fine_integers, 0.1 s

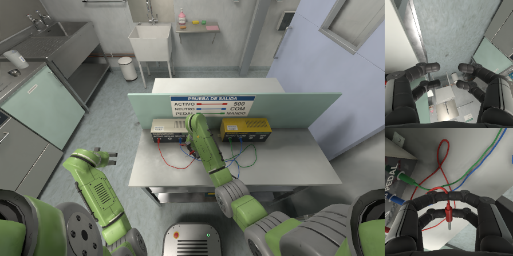R 502 -14 80, 0 1 -100, -80 -59 -1, 0, tips 19 -4 127, 18 5 128, -18 11 128, -18 -12 128. L 429 433 159, 48 31 -82, -8 95 31, 30, tips 18 23 131, 18 -23 130, -18 -23 131, -18 23 131. Base. Head 0 52. Camera 108 2 805, 61 0 -79, 0 -100 0
50211,-1357,7952,-27995,14108,-10,0,1883,-430,12746,1842,461,12835,-1842,1072,12773,-1842,-1161,12757,42897,43307,15894,27,25919,4398,3019,1840,2315,13071,1842,-2303,13030,-1842,-2342,13075,-1842,2261,13066,0,0,0,-12,9088

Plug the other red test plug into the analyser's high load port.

50275,-4485,8050,-26837,16438,-17,15,1861,1569,11122,1842,-2614,9936,-1842,-2085,10127,-1842,2054,10238,42895,43285,15904,27,25917,4415,3030,1835,2365,13048,1842,-2249,13015,-1842,-2375,13070,-1842,2250,13073,9,1,0,-15,9088
